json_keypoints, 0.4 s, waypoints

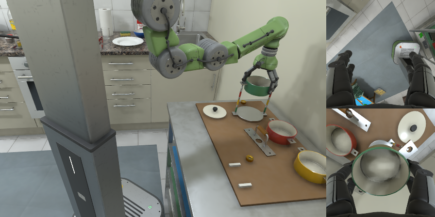R 522 -472 182, 1 1 -100, 17 99 1, 104, tips 19 -60 148, 18 60 148, -18 60 148, -18 -60 148. L 325 477 195, 0 0 -100, 0 -100 0, 126, tips 18 74 147, 18 -74 147, -18 -74 147, -18 74 147. Base. Camera -460 -579 629, 70 44 -56, 55 -83 3
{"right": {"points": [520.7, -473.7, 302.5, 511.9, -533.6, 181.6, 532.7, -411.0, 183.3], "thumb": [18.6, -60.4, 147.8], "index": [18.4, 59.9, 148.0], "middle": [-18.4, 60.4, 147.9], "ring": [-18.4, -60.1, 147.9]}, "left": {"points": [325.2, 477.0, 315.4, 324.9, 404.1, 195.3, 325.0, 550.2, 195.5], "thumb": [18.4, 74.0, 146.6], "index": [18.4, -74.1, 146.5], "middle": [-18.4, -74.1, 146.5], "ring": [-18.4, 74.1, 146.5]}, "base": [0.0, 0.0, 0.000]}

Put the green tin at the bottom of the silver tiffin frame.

{"right": {"points": [520.7, -474.3, 294.2, 513.2, -526.6, 173.5, 531.5, -419.1, 175.0], "thumb": [17.9, -43.6, 149.3], "index": [18.4, 31.9, 149.0], "middle": [-18.4, 30.9, 148.9], "ring": [-18.4, -32.0, 148.9]}, "left": {"points": [325.0, 477.1, 315.4, 324.9, 404.2, 195.3, 325.0, 550.3, 195.5]}, "base": [0.0, 0.1, 0.000]}
